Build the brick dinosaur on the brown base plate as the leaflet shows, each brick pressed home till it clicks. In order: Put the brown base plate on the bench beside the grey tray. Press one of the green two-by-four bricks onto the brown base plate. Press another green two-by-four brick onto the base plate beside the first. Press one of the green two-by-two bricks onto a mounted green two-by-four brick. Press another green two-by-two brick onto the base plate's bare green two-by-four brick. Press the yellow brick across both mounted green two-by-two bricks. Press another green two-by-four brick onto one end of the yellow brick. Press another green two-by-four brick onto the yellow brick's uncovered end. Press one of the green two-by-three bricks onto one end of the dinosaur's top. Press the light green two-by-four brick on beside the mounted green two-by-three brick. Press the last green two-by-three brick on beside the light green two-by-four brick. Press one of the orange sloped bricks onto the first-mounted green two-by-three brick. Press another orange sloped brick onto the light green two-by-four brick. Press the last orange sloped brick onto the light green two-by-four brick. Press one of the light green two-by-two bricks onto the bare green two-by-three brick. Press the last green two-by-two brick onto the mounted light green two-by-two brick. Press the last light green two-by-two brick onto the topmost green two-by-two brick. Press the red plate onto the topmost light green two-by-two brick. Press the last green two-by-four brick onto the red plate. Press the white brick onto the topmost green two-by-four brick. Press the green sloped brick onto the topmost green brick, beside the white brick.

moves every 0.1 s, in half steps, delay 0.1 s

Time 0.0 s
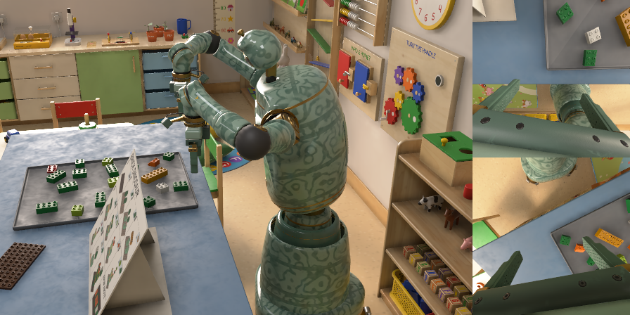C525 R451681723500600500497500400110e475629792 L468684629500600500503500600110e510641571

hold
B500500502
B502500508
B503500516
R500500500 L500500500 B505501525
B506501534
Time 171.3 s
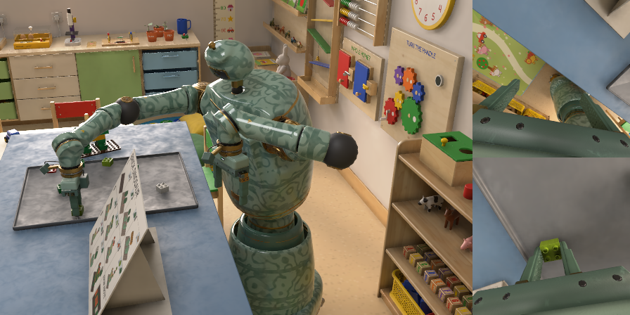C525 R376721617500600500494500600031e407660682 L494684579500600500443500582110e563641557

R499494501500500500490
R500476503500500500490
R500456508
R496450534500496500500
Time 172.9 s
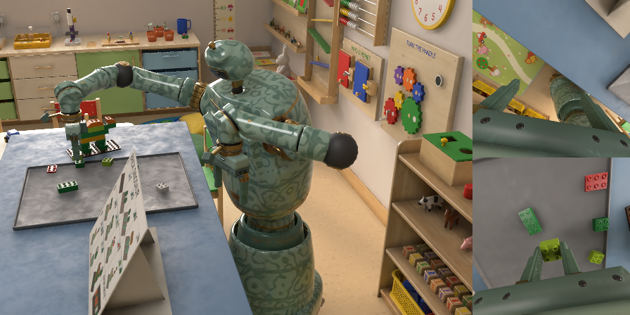C525 R362697675500600499469501595031e397644742 L494684579500600500443500582110e563641557

R478476608500488500500
R477478610500486500500
R477480610501486499500
R477480610503486500500
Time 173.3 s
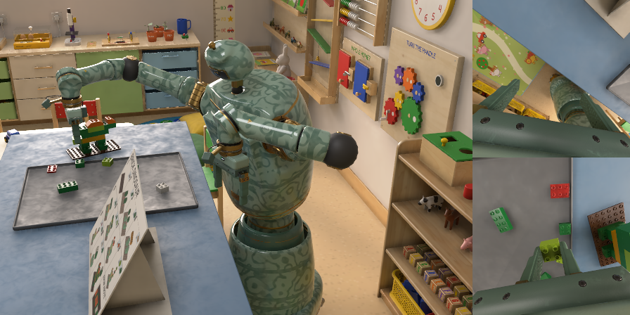C525 R357692697500600499461501592031e402644758 L494684579500600500443500582110e563641557

R477482610501488501500
R477484610500488500500
R477488607500488500500
R482500587501490501500
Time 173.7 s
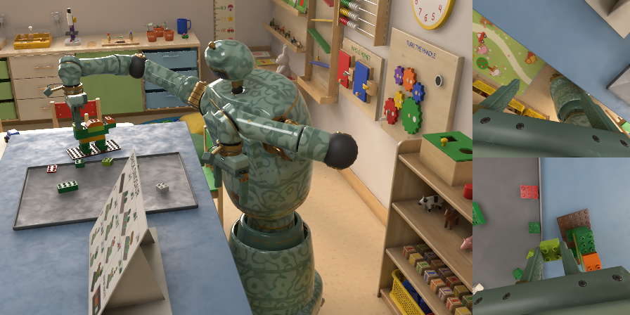C525 R353688720500600499453501588031e407646769 L494684579500600500443500582110e563641557

R487514561501492501500
R493522534
R498526514
R500518503
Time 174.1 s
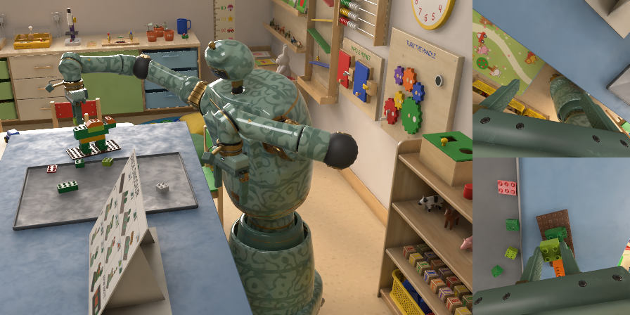C525 R350692731500600500449500586031e409649773 L494684579500600500443500582110e563641557

R500506500
hold
hold
R494502503
R487504505
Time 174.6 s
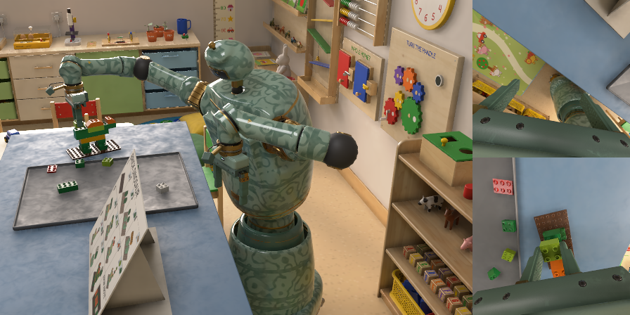C525 R350693731500600500449500586031e409649773 L494684579500600500443500582110e563641557

R490506505
R497506503
R503504503501502501500
R506502503
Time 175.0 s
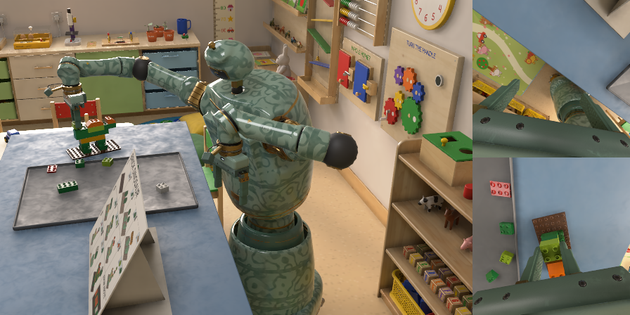C525 R348695732500600500449500586031e408650772 L494684579500600500443500582110e563641557

R504502501501500499500
R501502499
R501510499
R500518500
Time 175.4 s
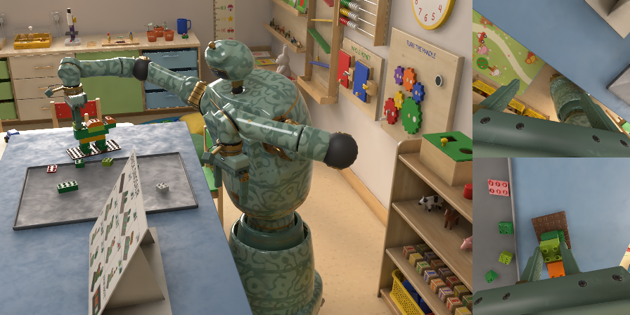C525 R349695732500600501449499586031e408650772 L494684579500600500443500582110e563641557

R499522501
R499522501
R500524503
R500522503
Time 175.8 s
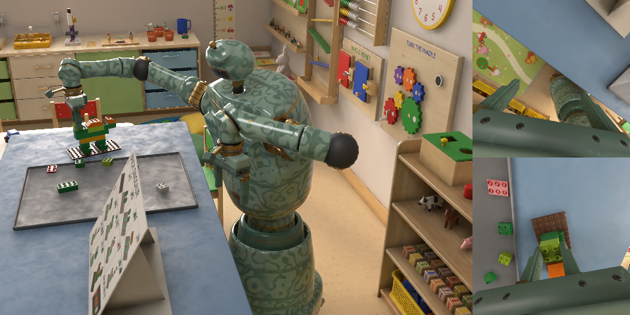C525 R349696732499600501449499586031e408650772 L495684579499600500443500582110e563641557

R500512503
R500502503
R501500501499500499500
hold
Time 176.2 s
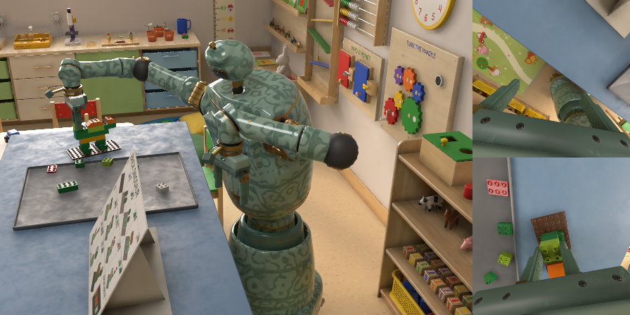C525 R349696732500600501449499586031e408650772 L494684579500600500443500582110e563641557

R501498501
hold
R500498500500500500514
hold
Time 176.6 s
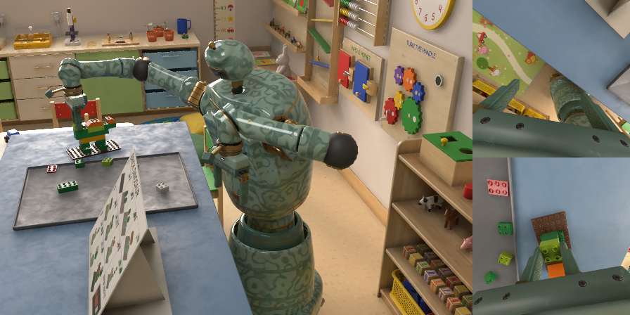C525 R349696732500600500449500586032e408650772 L494684579500600500443500582110e563641557

hold
hold
R501496501
R500480500
R503464497500498500500
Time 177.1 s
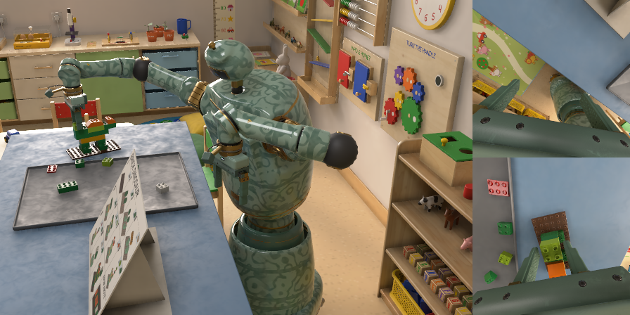C525 R348695732500600501449499586045e408650772 L494684579500600500443500582110e563641557

R505462486500488500500
R509472473500476500500
R511484461500468500500
R514490456500464500500
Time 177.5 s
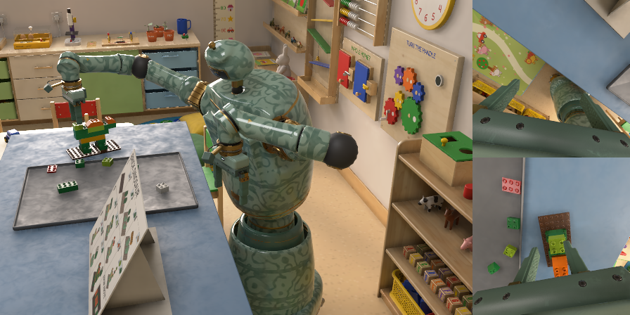C525 R350689727500600501437499578045e407646770 L494684579500600500443500582110e563641557

R515494451500460500500
R515498451500460500500
R513510457500462500500
R512520464497464500500
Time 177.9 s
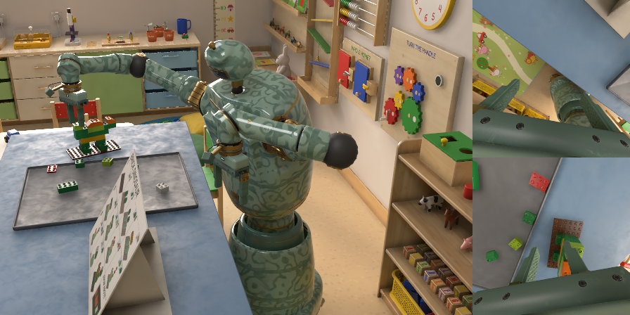C525 R353689717500600501418499557045e405645766 L494684579500600500443500582110e563641557

R510530469497464500500
R510536471500462500500
R509540473500460500500
R508540471499462501500
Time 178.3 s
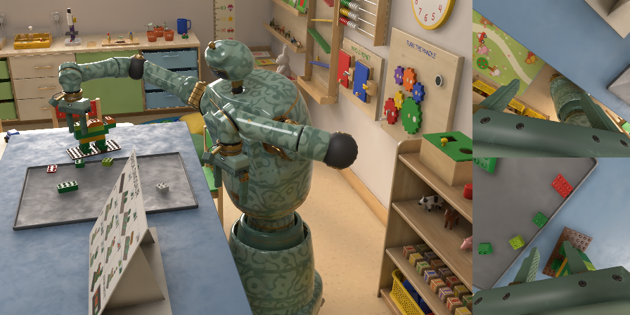C525 R355696710500600501405500532045e404647764 L494684579500600500443500582110e563641557

R509540473499462501500
R509540473500462500500
R509540473500462500500
R508540471500462500500
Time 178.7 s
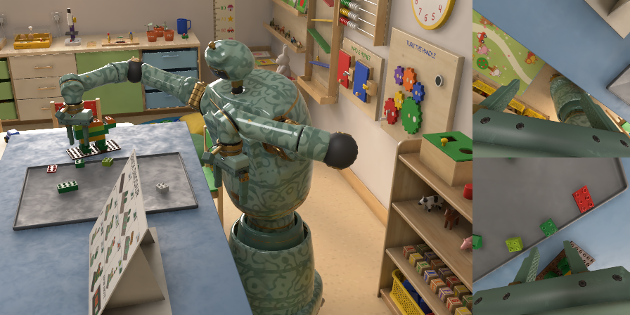C525 R356705704500600501400500505045e402649761 L494684579500600500443500582110e563641557

R508538474499462501500
R508534477497466500500
R506526481499474499500
R505518486500480500500
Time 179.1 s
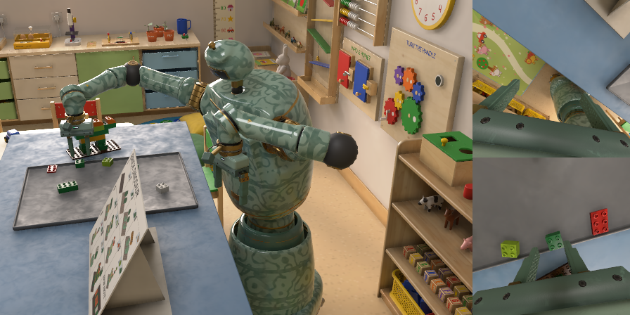C525 R358712699501600500402500481045e400651758 L494684579500600500443500582110e563641557

R504510493
hold
hold
hold
R489496509
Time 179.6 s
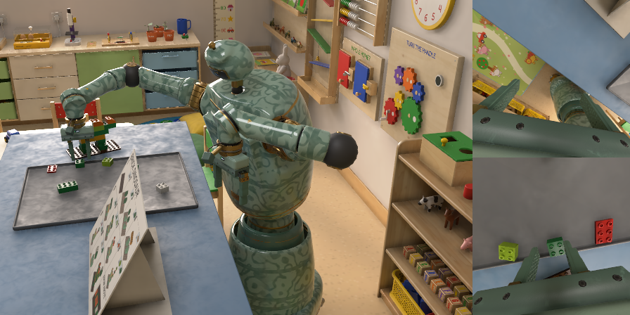C525 R358714698500600500403500476045e400651758 L494684579500600500443500582110e563641557

R482496516
R486508515500498500500
R495522506
R500530500
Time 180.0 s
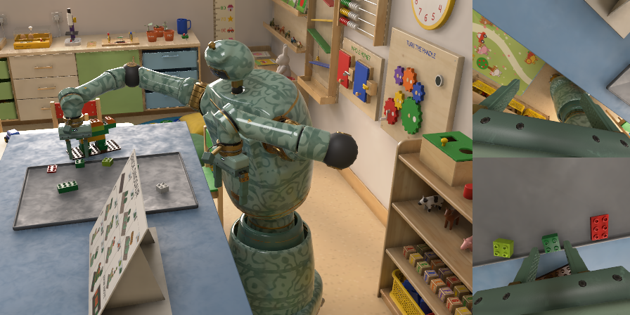C525 R356715701500600500403500476045e400652758 L494684579500600500443500582110e563641557

R501526499
R501514501
R501504501
hold
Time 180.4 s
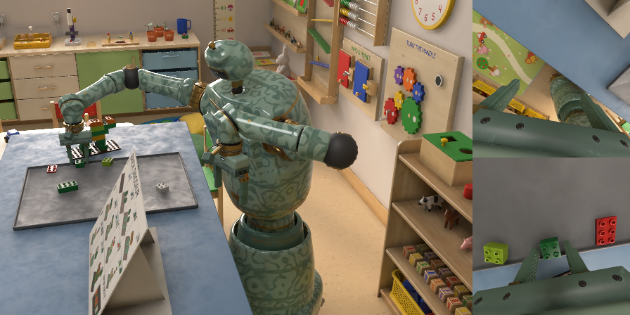C525 R356719701500600500403500476045e399654758 L494684579500600500443500582110e563641557

R500498500500500500460
R500498500500500500460
R501498501500500500469
hold
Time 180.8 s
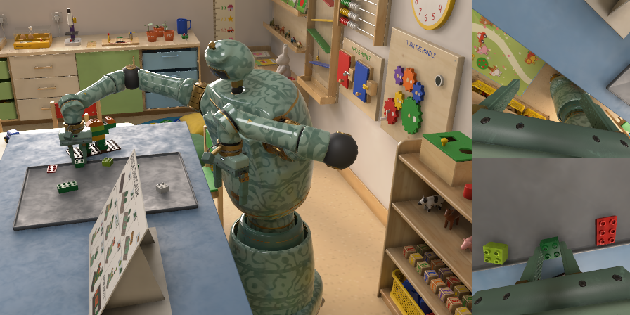C525 R356719701500600500403500476031e399654758 L494684579500600500443500582110e563641557

R501496501
R501474501
R499448507500498500500
R497422524500492500500
R492410541500484500500
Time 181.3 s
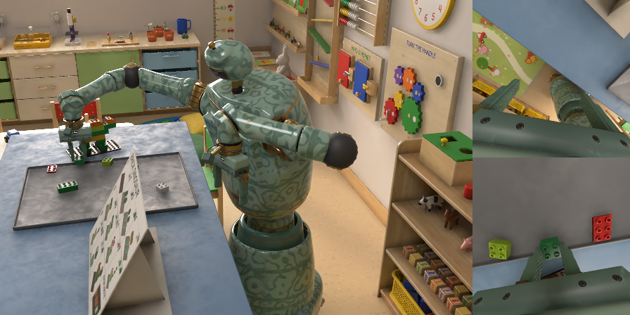C525 R355712702500600500403500474031e401651759 L494684579500600500443500582110e563641557

R489402553500480500500
R491404557500480500500
R491416557500482500500
R488432557500484500500
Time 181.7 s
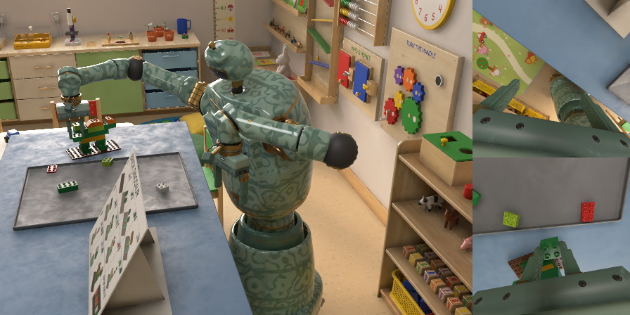C525 R353693712500600499408500462031e405645764 L494684579500600500443500582110e563641557

R484464567500484500500
R483492577501484501500e511520529
R485506571501486501500
R489508556501490499500
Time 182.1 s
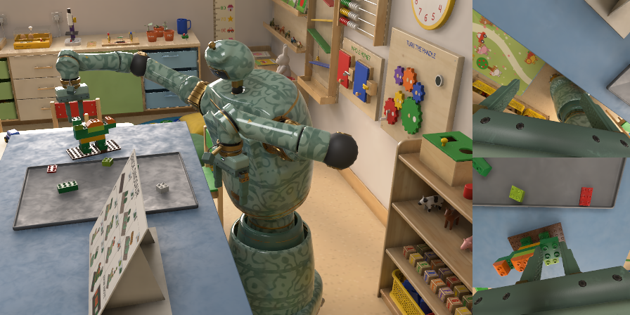C525 R350686726500600500413500452031e408647770 L494684579500600500443500582110e563641557

R494504530
hold
hold
hold
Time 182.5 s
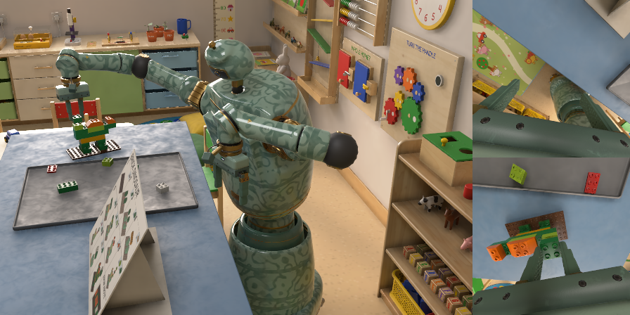C525 R348687732501600500414501449031e408647771 L494684579500600500443500582110e563641557

hold
hold
R503498500
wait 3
R499504501
R499510501501500501500
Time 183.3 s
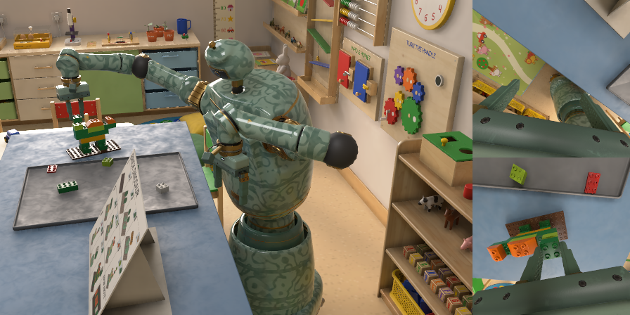C525 R349687732501600500414501449031e408647771 L494684579500600500443500582110e563641557

R500510500
hold
R504502501
hold
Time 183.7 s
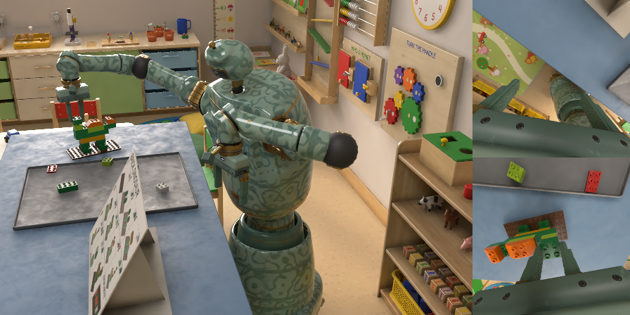C525 R348689732500600501414500449031e408648771 L494684579500600500443500582110e563641557

R501508501
R500516500
R500522500
R500524500
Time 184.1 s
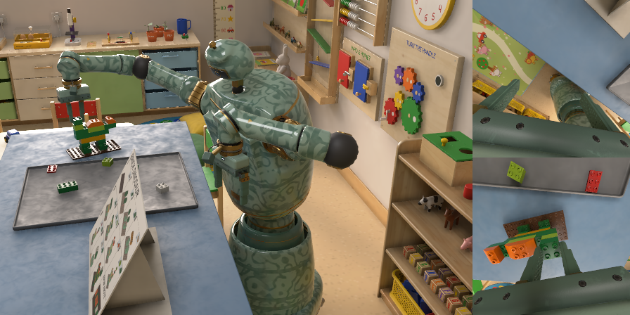C525 R349690732500600501414500449031e408648772 L495684579500600500443500582110e563641557

hold
R499520501
R500510503
R500500503
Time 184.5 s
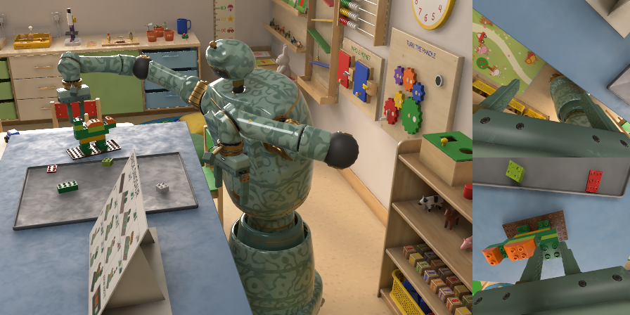C525 R349690732499600501414500449031e408649772 L495684579500600500443500582110e563641557

R500498500
R500496500
hold
hold
hold
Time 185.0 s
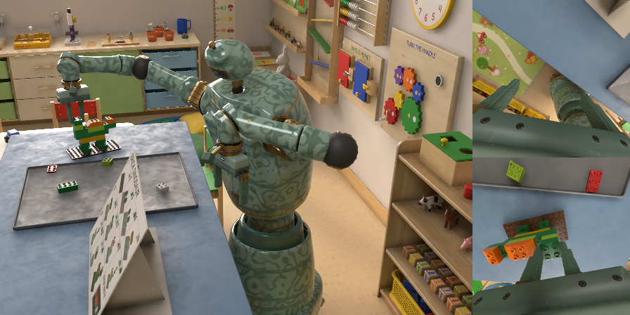C525 R348690732500600501414500449031e408648772 L494684579500600500443500582110e563641557

R501498501501500499514
hold
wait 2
R501496501
R503480500
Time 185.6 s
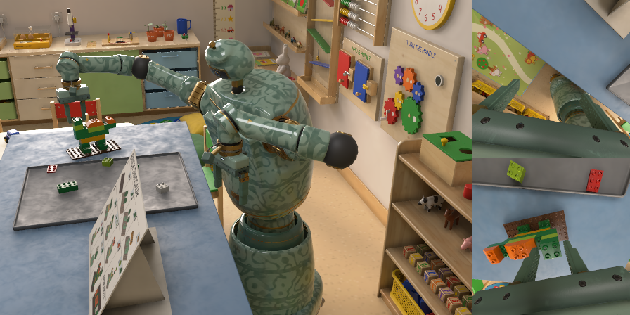C525 R349690732501600501414501449045e408648771 L494684579500600500443500582110e563641557

R508466494500504500500
R525466479500512500500
R543476463500522500500
R560492447500530500500
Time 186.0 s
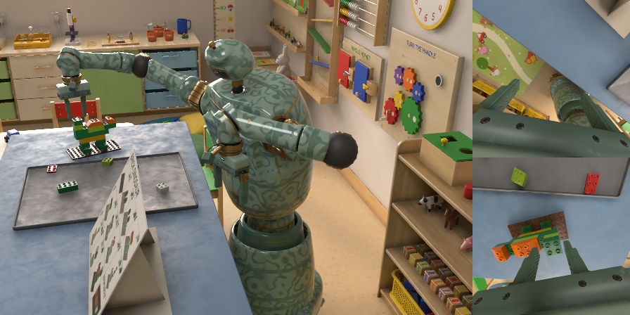C525 R352684729500600501411501454045e409646771 L494684579500600500443500582110e563641557

R571510438500534500500
R572540441499538499500
R565568445499540499500
R559582448499540499500
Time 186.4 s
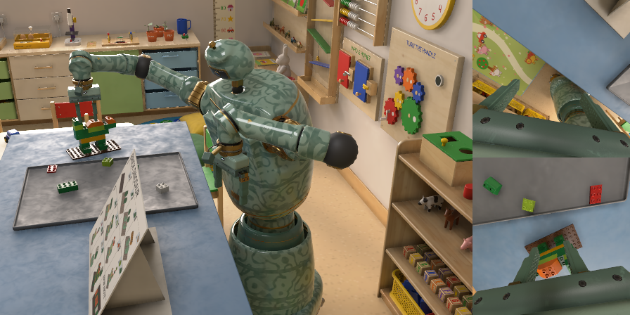C525 R365689717500600501403500478045e409651773 L494684579500600500443500582110e563641557

R559584448500540500500
R555580453500538500500
R550574459499534499500
R540560466499528499500
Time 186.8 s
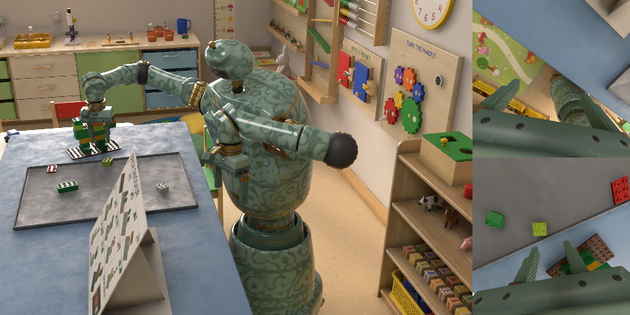C525 R377706707500600501400499505045e407656772 L494684579500600500443500582110e563641557

R529542475499520499500
R515522487
hold
R501500499499500501500
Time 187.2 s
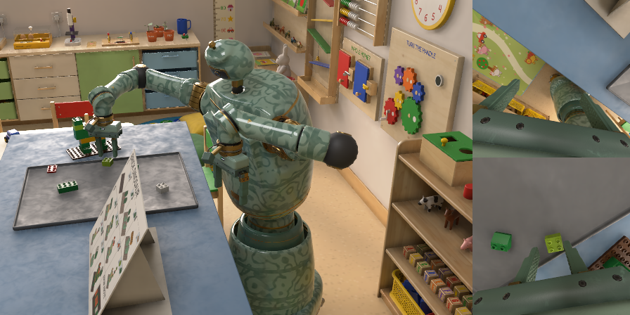C525 R382714702500600500401500517045e406657771 L494684579500600500443500582110e563641557

hold
hold
R495496506
R490496507
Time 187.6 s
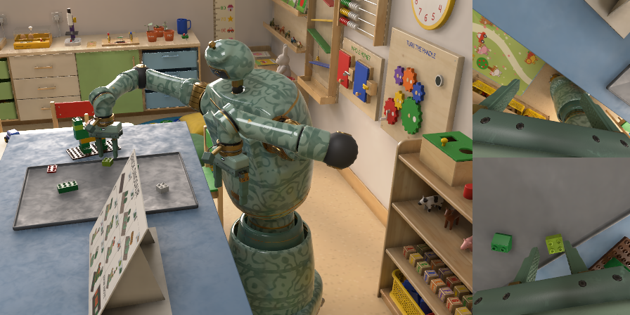C525 R382714702500600500401500517045e406657771 L494684579500600500443500582110e563641557

R492508506500502500500
R496524502
R500530500
R500526500
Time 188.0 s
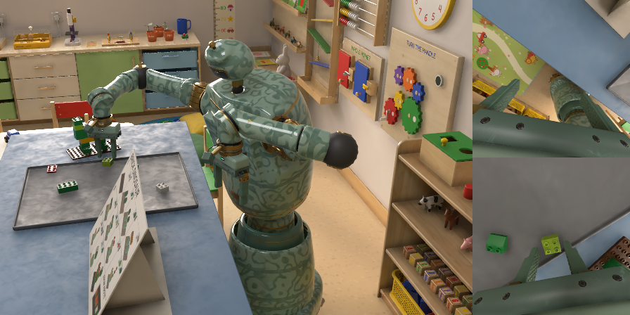C525 R381716703500600500402500518045e406659771 L494684579500600500443500582110e563641557

R501514501
hold
hold
R500498500500500500460
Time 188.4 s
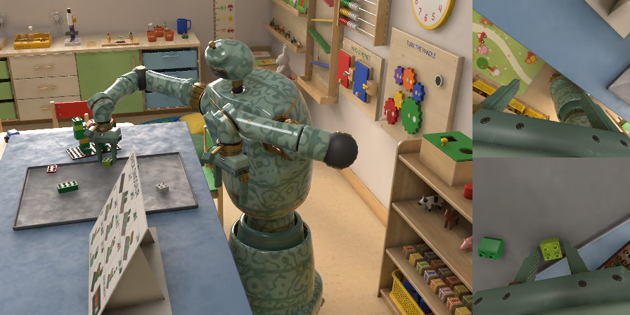C525 R381719703500600500402500518045e406659771 L494684579500600500443500582110e563641557

R500500500500500500460
R500500500500500500460
R501500501500500500490
R501496501500500500490
R501476501500498500490
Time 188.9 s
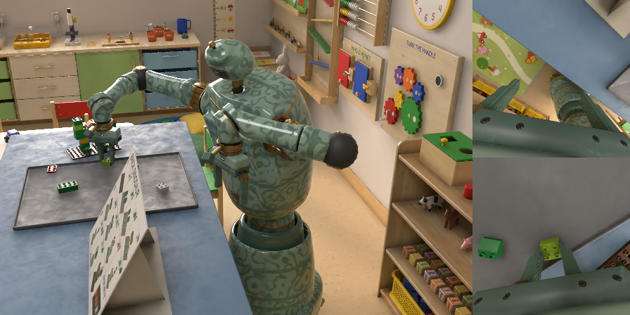C525 R381719703500600500402500518031e406659771 L494684579500600500443500582110e563641557

R496452504500496500500
R481430518500484500500
R466420534500472500500
R456416544500464500500
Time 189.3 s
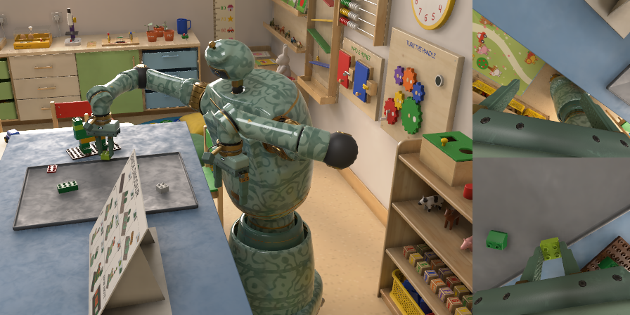C525 R378708705500600500400500510031e407656773 L494684579500600500443500582110e563641557

R452416546500462500500
R449418546500462500500
R448420547500462500500
R446428549500464500500
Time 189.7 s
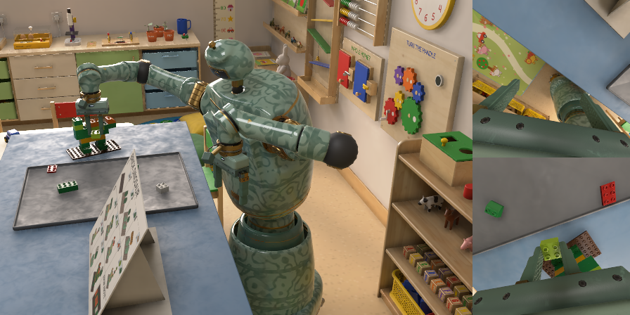C525 R367691715500600500401500483031e409651773 L494684579500600500443500582110e563641557

R445438550501464501500
R442466553501466501500
R440492556500470503500
R446506549500476503500
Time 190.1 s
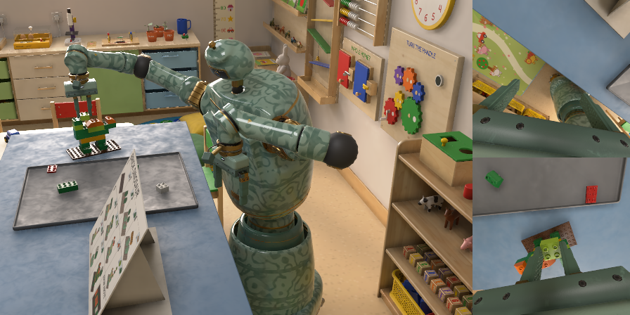C525 R356681725501600500409501459031e408647771 L494684579500600500443500582110e563641557

R460508537501482501500
R478506521501488501500
hold
hold
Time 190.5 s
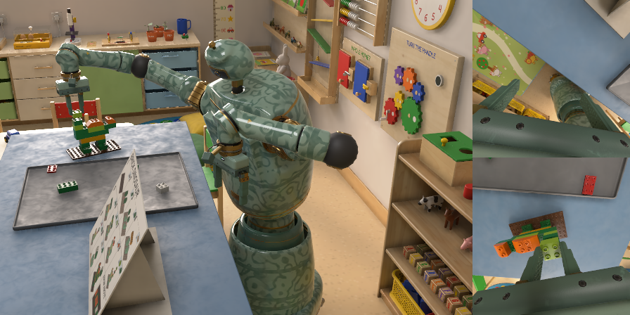C525 R349682732500600500414500449031e408647770 L494684579500600500443500582110e563641557

hold
R500504500503502500500
R500510500
R501510499503500500500
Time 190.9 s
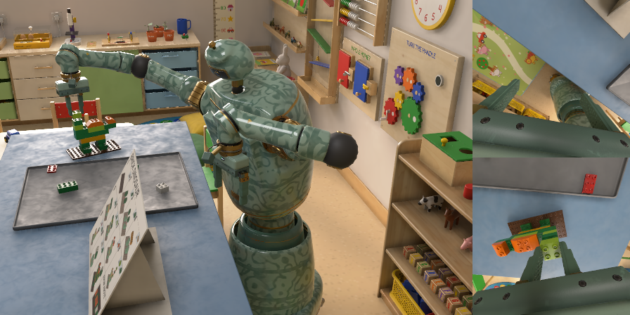C525 R349684732500600501414501449031e408647770 L494684579500600500443500582110e563641557

R503504497
R503502500
R503504503
R500510503
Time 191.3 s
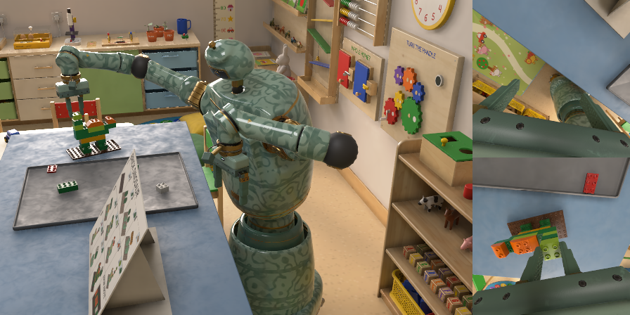C525 R349684732500600502414501449031e408647770 L494684579500600500443500582110e563641557

R499518501
R499524501
R499524501
hold
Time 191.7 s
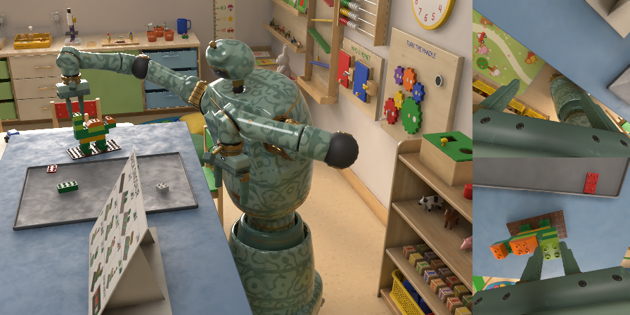C525 R349685732499600502414500449031e408648770 L495684579499600500443500582110e563641557

hold
R500510503
R500500503
R500498503
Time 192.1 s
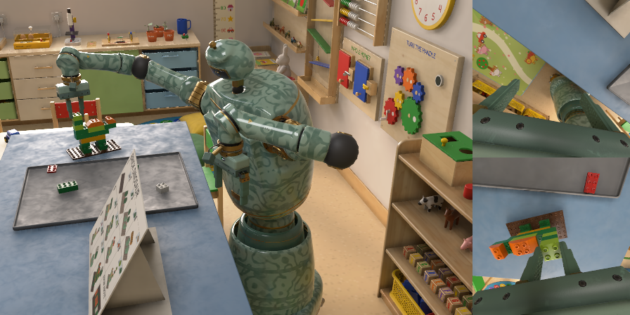C525 R349685732500600502414501449031e407648770 L494684579500600500443500582110e563641557

hold
R501498501
hold
R500498500500500500514
hold
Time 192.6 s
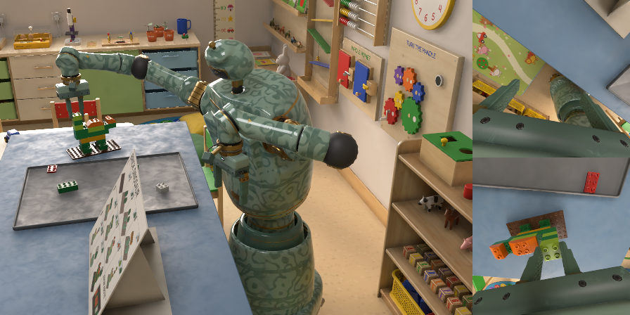C525 R349685732500600502414501449031e408648770 L494684579500600500443500582110e563641557

hold
hold
R503496500
R501482499
R498468496
